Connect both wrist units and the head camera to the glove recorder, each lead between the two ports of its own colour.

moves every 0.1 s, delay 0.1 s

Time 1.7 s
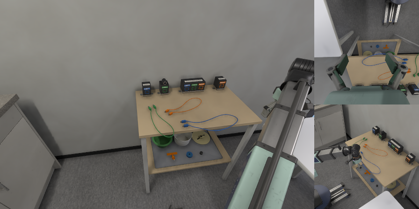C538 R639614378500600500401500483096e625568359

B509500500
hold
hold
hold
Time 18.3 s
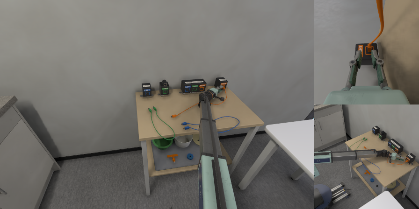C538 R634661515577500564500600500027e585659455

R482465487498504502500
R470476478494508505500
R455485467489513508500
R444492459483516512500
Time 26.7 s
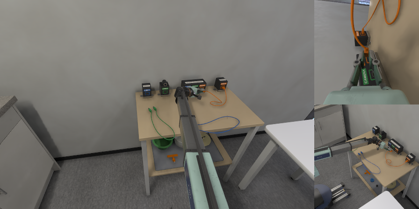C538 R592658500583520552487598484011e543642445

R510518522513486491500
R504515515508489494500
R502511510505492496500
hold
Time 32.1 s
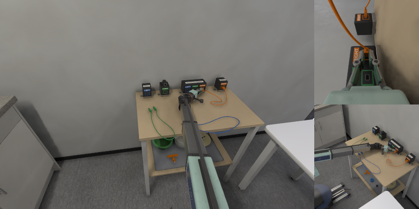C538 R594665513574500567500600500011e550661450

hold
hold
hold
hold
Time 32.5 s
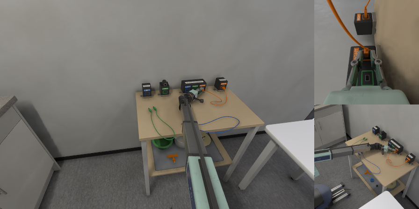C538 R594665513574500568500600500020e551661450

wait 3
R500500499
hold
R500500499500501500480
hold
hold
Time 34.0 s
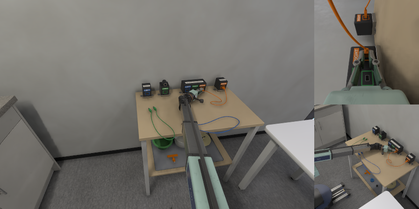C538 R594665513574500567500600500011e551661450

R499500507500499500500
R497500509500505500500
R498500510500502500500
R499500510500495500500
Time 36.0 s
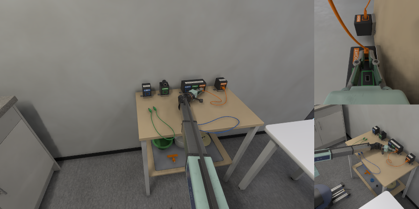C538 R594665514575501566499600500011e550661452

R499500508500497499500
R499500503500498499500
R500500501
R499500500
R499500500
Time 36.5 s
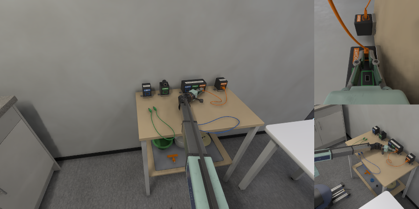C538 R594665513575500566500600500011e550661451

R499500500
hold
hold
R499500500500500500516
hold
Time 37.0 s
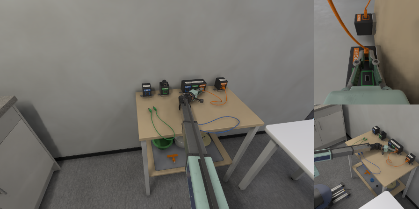C538 R594665513574500567500600500011e550661451

hold
hold
hold
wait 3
R496499496
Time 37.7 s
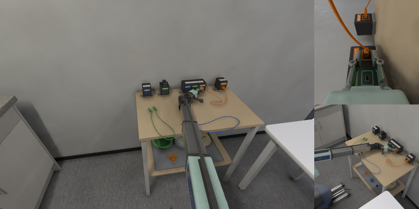C538 R594665513574500567500600500027e550661451

R491499492
R486497487
R484494486
R486485488
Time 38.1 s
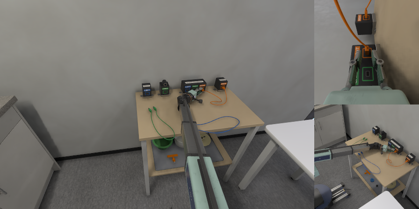C538 R591665511574500567500600500027e548661449

R487476490
R480474488500500502500
R470477483500501504500
R455483476500503511500
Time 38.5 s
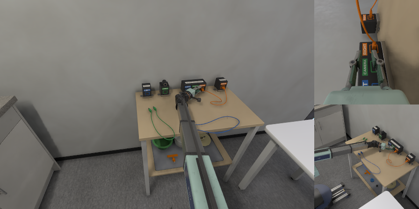C538 R585658507574501567499600500027e544655445

R445488470499505518500
R438493467497506526500
R437495467496506531500
R437498467494504533500
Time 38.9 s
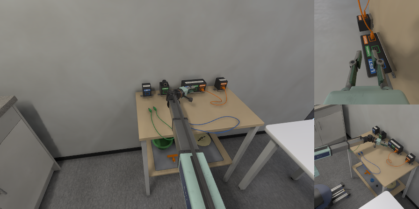C538 R568654497576518563478598499027e529644437

R438499468493503534500
R437500468492500534500
R437501469492498535500
R438502469491496535500
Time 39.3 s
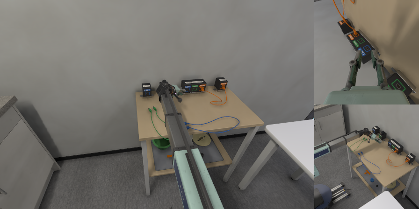C538 R547653486565550558443582493027e515627429

R438502469491494535500
R438503469490492535500
R438503469491490534500
R439504470491488534500
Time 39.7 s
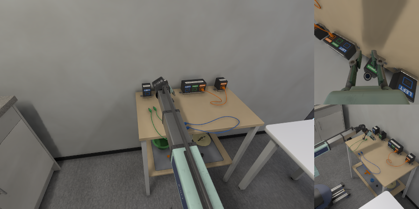C538 R526654475536576554417553481027e511614421

R441506471492487533500
R447508474493486531500
R455509477494487527500
R468510483496489520500
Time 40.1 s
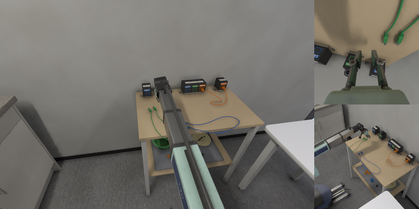C538 R507656465498587549408518464027e512609414

R479510489497493514500
R489509495498495509500
R495507498499497506500
R498505500
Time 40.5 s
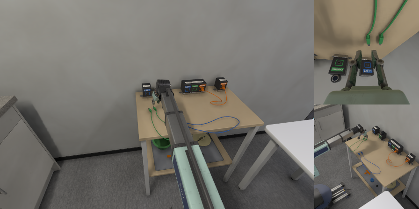C538 R500659461480587545410502456027e515612411

hold
hold
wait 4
R500504499500499500500
R499509498500498500500
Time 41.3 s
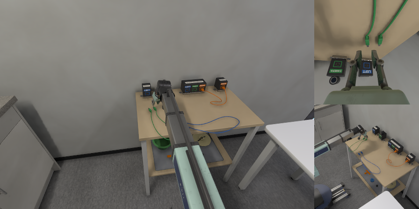C538 R500660461478587545411500455027e516613412

R499517498500496500500
R499523498500495500500
R500524499
R500521499
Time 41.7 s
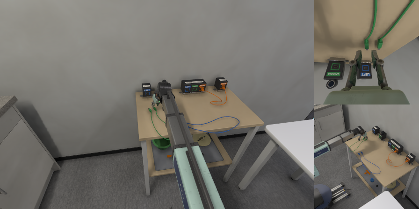C538 R499664461476587544412500452027e517617411

R500516499
R500511499
hold
R500503500
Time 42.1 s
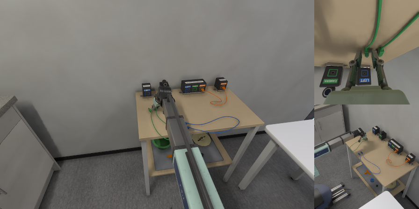C538 R499671461475587543413500450027e517622411

hold
R500500500499500500473
hold
hold
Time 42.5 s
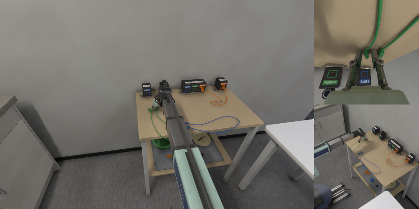C538 R499671461475587543413500450027e517623411

hold
hold
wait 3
R500496501
R501490501
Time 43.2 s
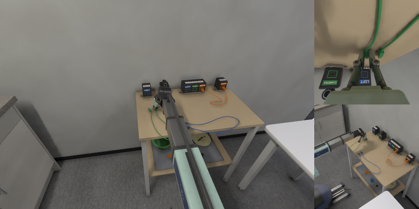C538 R499671460475587543413500450011e517623412

R505482502
R511475504501500499500
R522470509501502496500
R534469513501504491500
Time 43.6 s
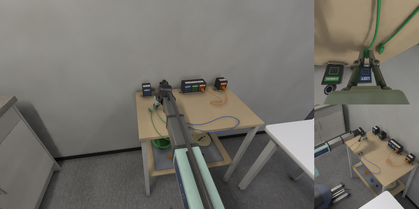C538 R501666461475587543413500450011e518618412

R545472518502508483500
R551477520503510476500
R555483522504512471500
R557487523505512469500
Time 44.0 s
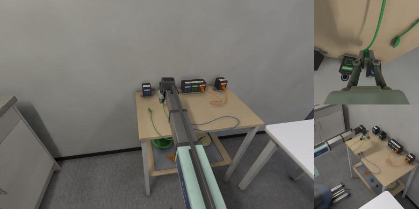C538 R513657466492589546411514456011e521610416

R558491524506512468500
R558494525507511467500
R558497526508509467500
R558499526509508467500
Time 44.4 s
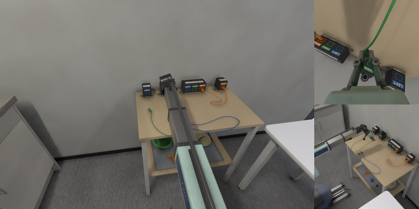C538 R532654474528582550417547470011e520610421

R558501526510506467500
R558503527510505467500
R557506528510503467500
R556509530509501467500
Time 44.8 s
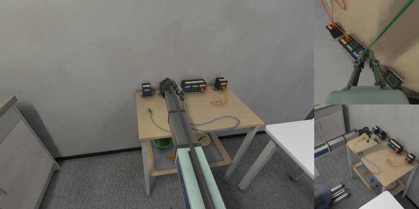C538 R552653483559560554438577483011e521620428

R554513531509499467500
R550515531509498468500
R543518530508497472500
R534519528506496476500
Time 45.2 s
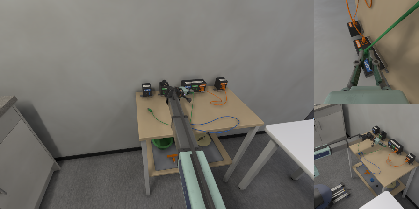C538 R570657493576529558470595492011e529639435

R522518523505496481500
R514516517503497485500
R506513512502498490500
R503509508501498493500
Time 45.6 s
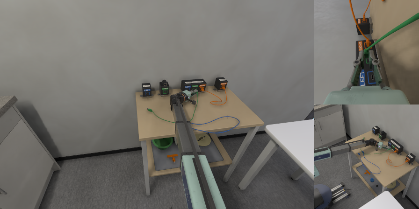C538 R579663502578506563494600498011e536656441

hold
hold
R500500501
hold
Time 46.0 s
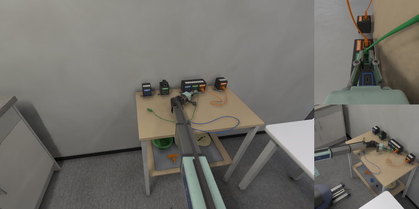C538 R580665504577500564500600499011e537660443

hold
R500500500
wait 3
R499500502501501500500
R499500505
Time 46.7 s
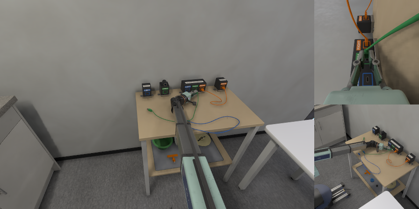C538 R580665504577501564500600499011e537660443

R498501508
R498501509
R498500508
R499500508
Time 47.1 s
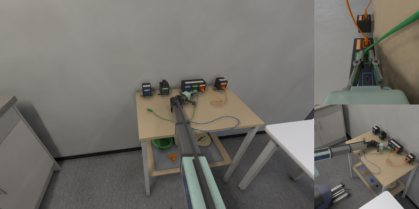C538 R579665506577500563500600500011e536661445

R499500508
R499500509500499500500
R499500510
R499500511
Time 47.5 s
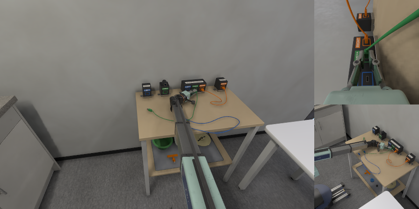C538 R579665508578500563500600500011e536661448

R499500511501498500500
R499500513
hold
hold
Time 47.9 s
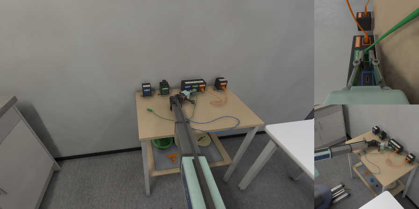C538 R579665510577500563500600500011e535661449

R500500509500498500500
hold
hold
hold
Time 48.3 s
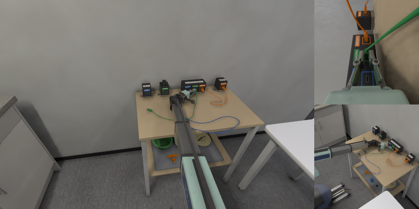C538 R578665511577500563500600500011e535661450

R500500505500499500500
R500500501500500500500
R500500500
R501500499
hold
R500500499
hold
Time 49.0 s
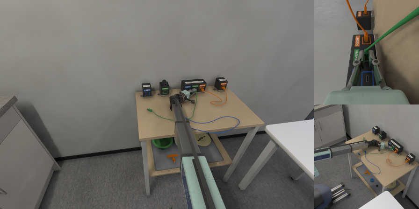C538 R579665510577500563500600500011e535661449

hold
R500500499500500500516
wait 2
R500500499
hold
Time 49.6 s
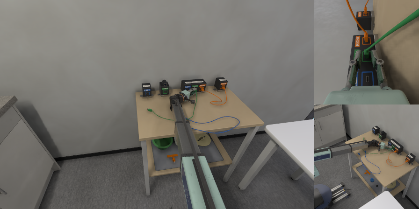C538 R579665510577500563500600500027e535661449

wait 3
R495499496
R489498491
R482496486
R480491484
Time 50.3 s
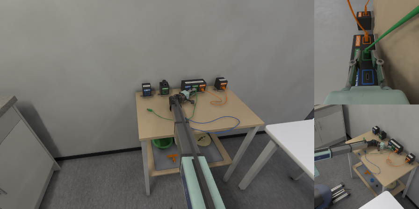C538 R577665508577500563500600500027e534661448

R481478485
R484465486499501500500
R488461485497503501500
R492465481494506503500
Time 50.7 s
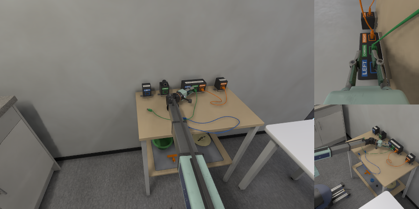C538 R571657503578501563500600500027e529655443

R494476468487512508500
R494485454480517512500
R492494443473518517500
R490499441469516521500
